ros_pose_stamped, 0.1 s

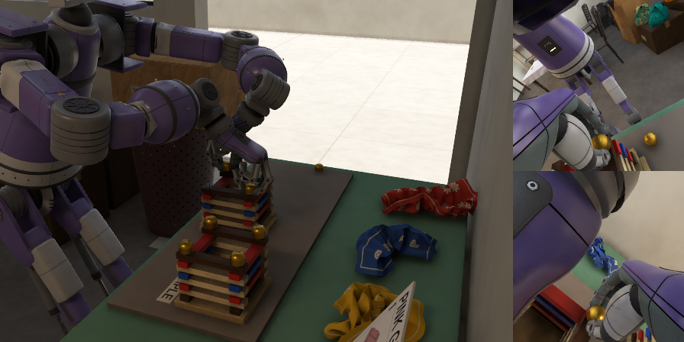R 515 -24 139, 0 0 -100, 99 11 0, 18, tips 15 31 124, 24 63 125, 6 64 125, -11 43 56. L 418 76 140, 0 -1 -100, 99 10 0, 17, tips 15 -31 124, 23 -64 125, 5 -63 125, -10 -42 56. Base. Camera 922 -1007 634, -34 85 -39, 93 37 1
right_pose: {position: {x: 0.5149, y: -0.0236, z: 0.1394}, orientation: {x: 0.669, y: 0.744, z: 0.001, w: 0.002}}
right_gripper: {position: 0.0177}
right_thumb: {thumb_x: 0.0154, thumb_y: 0.0309, thumb_z: 0.1239}
right_index: {index_x: 0.0236, index_y: 0.0632, index_z: 0.1254}
right_middle: {middle_x: 0.0065, middle_y: 0.0641, middle_z: 0.1249}
right_ring: {ring_x: -0.0106, ring_y: 0.0427, ring_z: 0.0558}
left_pose: {position: {x: 0.4175, y: 0.0757, z: 0.1397}, orientation: {x: 0.670, y: 0.742, z: -0.002, w: 0.002}}
left_gripper: {position: 0.0174}
left_thumb: {thumb_x: 0.0145, thumb_y: -0.0313, thumb_z: 0.1238}
left_index: {index_x: 0.0233, index_y: -0.0643, index_z: 0.1253}
left_middle: {middle_x: 0.0054, middle_y: -0.0631, middle_z: 0.1246}
left_ring: {ring_x: -0.0098, ring_y: -0.0423, ring_z: 0.0564}
base: {forward: 0.0000, left: 0.0000, turn_left: 0.000}

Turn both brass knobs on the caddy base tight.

right_pose: {position: {x: 0.5155, y: -0.0242, z: 0.1403}, orientation: {x: 0.668, y: 0.744, z: -0.001, w: 0.004}}
right_gripper: {position: 0.0030}
right_thumb: {thumb_x: 0.0164, thumb_y: 0.0459, thumb_z: 0.1189}
right_index: {index_x: 0.0226, index_y: 0.0542, index_z: 0.1224}
right_middle: {middle_x: 0.0065, middle_y: 0.0571, middle_z: 0.1220}
right_ring: {ring_x: -0.0107, ring_y: 0.0428, ring_z: 0.0557}
left_pose: {position: {x: 0.4167, y: 0.0767, z: 0.1404}, orientation: {x: 0.668, y: 0.744, z: 0.001, w: 0.002}}
left_gripper: {position: 0.0027}
left_thumb: {thumb_x: 0.0154, thumb_y: -0.0463, thumb_z: 0.1187}
left_index: {index_x: 0.0223, index_y: -0.0563, index_z: 0.1223}
left_middle: {middle_x: 0.0054, middle_y: -0.0561, middle_z: 0.1216}
left_ring: {ring_x: -0.0098, ring_y: -0.0415, ring_z: 0.0569}
base: {forward: -0.0001, left: 0.0001, turn_left: 0.000}
